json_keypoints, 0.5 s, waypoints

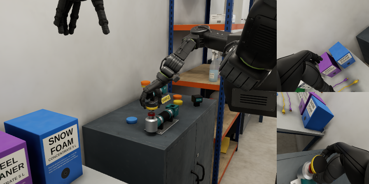R 439 -44 1035, 0 0 -100, 83 56 0, 46, tips 13 10 104, 20 68 105, 5 68 105, -8 35 48, -18 34 43. L 376 423 1362, 0 0 -100, -100 0 0, 81, tips 13 10 103, 18 -89 104, 3 -90 105, -11 -90 102, -24 -88 86. Base. Camera 34 833 1369, 45 -85 -27, -88 -47 -1
{"right": {"points": [439.4, -44.3, 1154.8, 412.0, -62.7, 1034.8, 466.3, -25.9, 1034.7], "thumb": [12.5, 9.7, 104.5], "index": [19.7, 68.3, 105.1], "middle": [5.4, 67.6, 105.0], "ring": [-8.2, 34.6, 47.5], "little": [-18.2, 34.4, 43.3]}, "left": {"points": [376.2, 422.8, 1481.7, 325.7, 422.6, 1361.8, 426.3, 422.6, 1361.7], "thumb": [12.7, 10.4, 103.3], "index": [17.7, -89.1, 104.2], "middle": [3.4, -89.6, 105.2], "ring": [-10.5, -90.1, 102.1], "little": [-23.6, -87.9, 85.7]}, "base": [0.0, 0.0, 0.000]}

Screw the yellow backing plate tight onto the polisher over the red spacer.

{"right": {"points": [438.7, -44.2, 1144.3, 417.6, -58.4, 1024.4, 459.5, -30.1, 1024.3], "thumb": [13.6, 24.9, 102.5], "index": [18.8, 59.9, 104.2], "middle": [5.4, 59.0, 103.2], "ring": [-8.2, 34.7, 47.3], "little": [-18.0, 34.4, 43.3]}, "left": {"points": [376.1, 422.8, 1481.7, 325.7, 422.7, 1361.8, 426.3, 422.7, 1361.7]}, "base": [0.0, -0.2, 0.000]}
